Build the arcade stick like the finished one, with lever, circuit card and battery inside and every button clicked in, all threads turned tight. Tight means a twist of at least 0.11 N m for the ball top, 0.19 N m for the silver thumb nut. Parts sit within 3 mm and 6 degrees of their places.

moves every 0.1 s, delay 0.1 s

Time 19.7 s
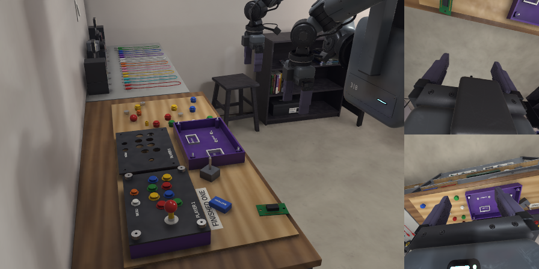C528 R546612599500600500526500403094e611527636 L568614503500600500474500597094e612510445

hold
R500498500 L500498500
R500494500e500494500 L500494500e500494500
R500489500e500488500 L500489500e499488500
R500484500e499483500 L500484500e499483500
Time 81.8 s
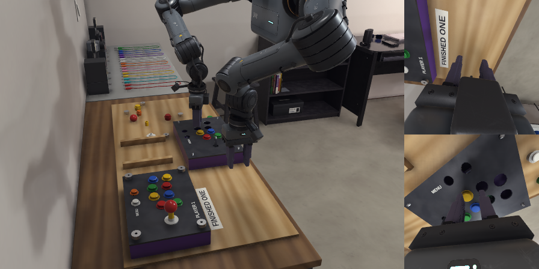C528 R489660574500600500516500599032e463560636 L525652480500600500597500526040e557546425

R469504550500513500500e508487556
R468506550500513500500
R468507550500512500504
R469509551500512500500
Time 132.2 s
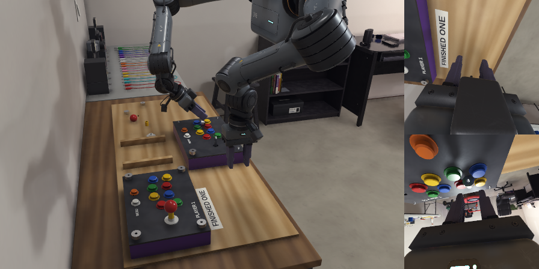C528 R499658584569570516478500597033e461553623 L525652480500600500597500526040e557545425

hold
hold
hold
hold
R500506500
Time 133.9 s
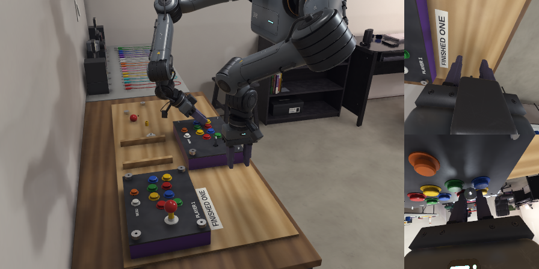C528 R499662584569571516477500597022e462557625 L525652480500600500597500526040e557545425

R484483496497500513500
R468492493494499523500
R454502489492499532500
R447505486490500537500
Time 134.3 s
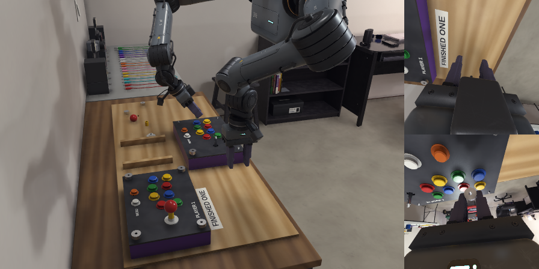C528 R488656581547587511476500597022e461548632 L525652481500600500597500526040e557545425

R445505486490500539500
R444503487490499539500e500490505
R444502486490499540500e500497502
R444501485490500540500e502515507
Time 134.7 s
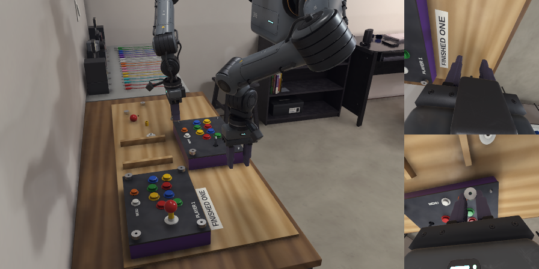C528 R464658575491600497475501597022e460544635 L525652480500600500597500526040e557545425

R447501486490499539500e505527511
R453504488491499536500e505528510
R462510492493500531500e504523498
R477519497496500519500e504521493
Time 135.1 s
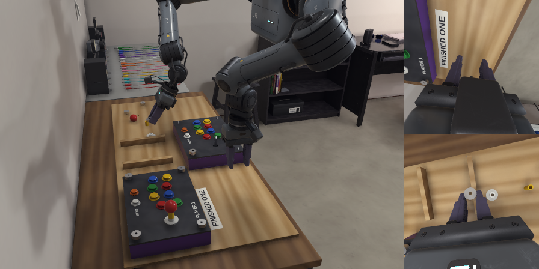C528 R442659569440578484474501597022e462554638 L525652481500600500597500526040e557545425

R490526499e505522497
R497529500e507525499
R500526500e506520498
R501515499e504512498
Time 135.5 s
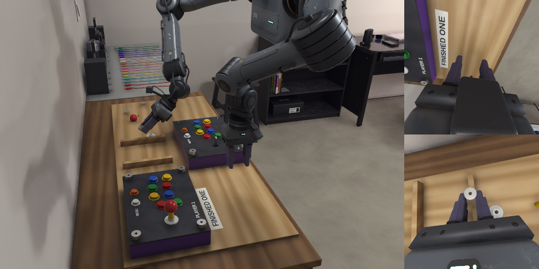C528 R437670569432571482474500597022e465564637 L525652481500600500597500526040e557545425

hold
hold
R500500501
hold
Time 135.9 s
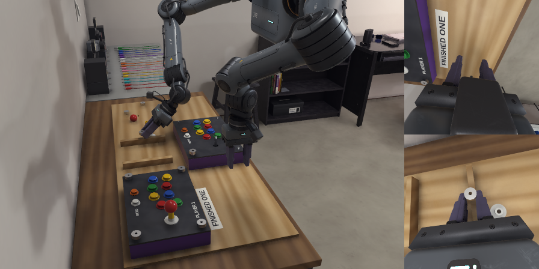C528 R437672568432571482474500597022e465565637 L525652480500600500597500526040e557545425

hold
hold
R500506500
R500511501500500501500e503509499
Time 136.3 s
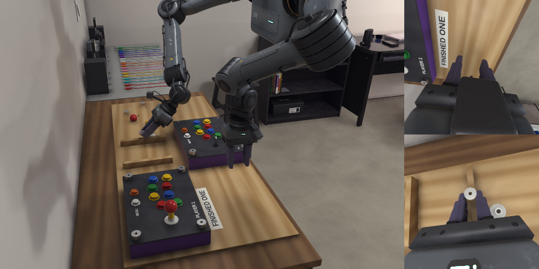C528 R437674569432571482474500597022e465565636 L525652480500600500597500526040e557545425

R500509501e504510502
R500505501500501500514e503507504
Re501503502
hold
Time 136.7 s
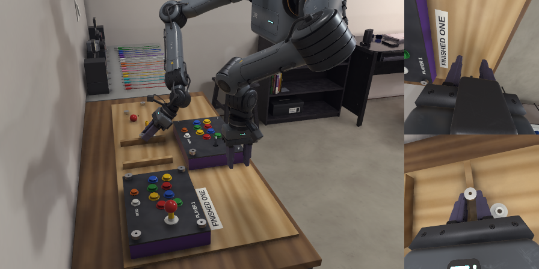C528 R437676569431571482475500597031e466569637 L525652480500600500597500526040e557546425

hold
hold
hold
R500500500500500498500
R500495499502500489500
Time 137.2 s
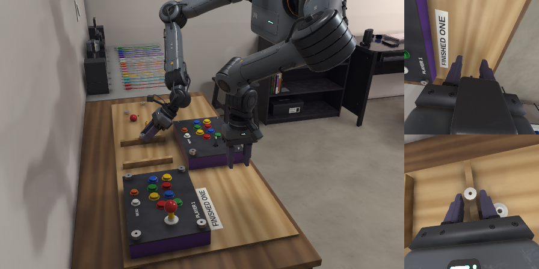C528 R437676569432571482475500597036e466569638 L525652480500600500597500526040e557546425

R499491499505500479500
R496490500507502471500
R497492501507504467500e496495486
R499493500508506464500e492490468
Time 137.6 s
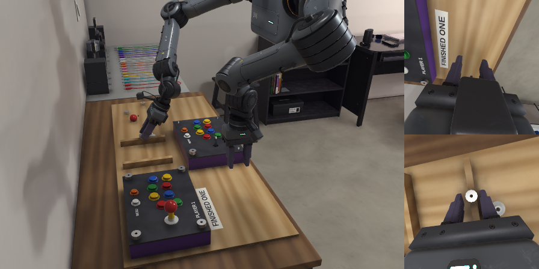C528 R437673568459591489477501597036e467568640 L525652481500600500597500526040e557545425

R499491500509506464500
R501492499506505475500
hold
hold
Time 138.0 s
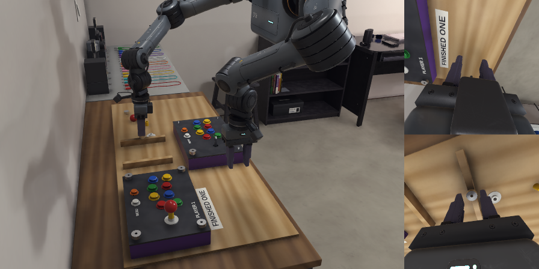C528 R436670568499600500484500599036e465566627 L525652480500600500597500526040e557545425

hold
hold
hold
R499503500500495500500
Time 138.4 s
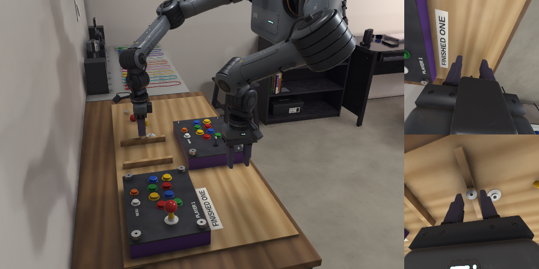C528 R437670569500600500484500599036e465566627 L525652480500600500597500526040e557545425

R499507499500491500500
R499512500500493500500
R500513500500497500482
R500508500500500500500
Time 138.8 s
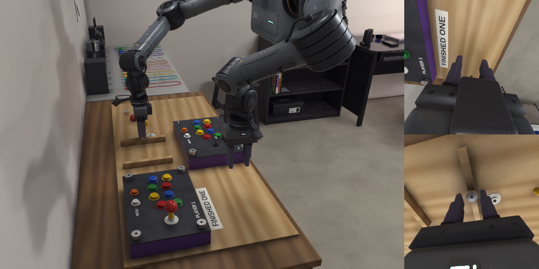C528 R436674569500600500475500597036e465568625 L525652480500600500597500526040e557545425

R500503499
hold
R500500500
hold
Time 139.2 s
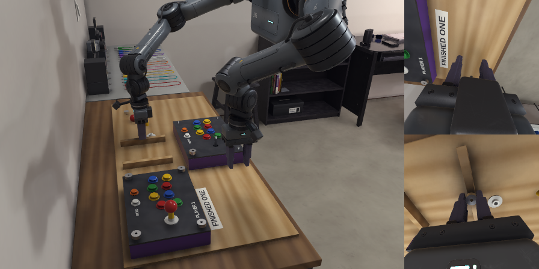C528 R436675568500600500475500597023e466568624 L525652480500600500597500526040e557545425

R502498500500500500495
R512488496500501500500
R524478491500502500500
R541479485500503500500
R555485481500504499500
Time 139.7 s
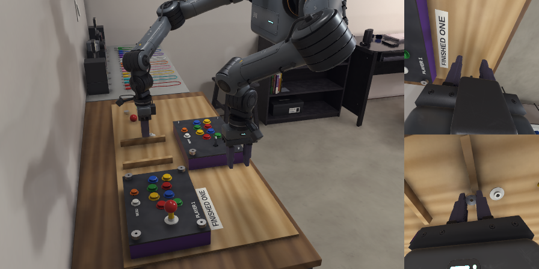C528 R444669566499600500478500597022e465566628 L525652481500600500597500526040e557545425

R562488478500504499500
R561487477500504500500e500499484
R561487477500504500500e496487473
R561488478500504499500e496481464
